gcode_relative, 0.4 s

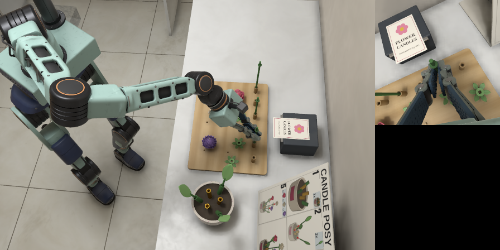R 682 249 94, 59 22 -77, 35 -94 0, 5. Camera 916 -268 1162, -35 34 -87, 78 62 -7

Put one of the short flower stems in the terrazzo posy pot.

G91 G1 X-0.2 Y-1.3 Z37.9 A0.0 B0.0 C0.0 S0.0
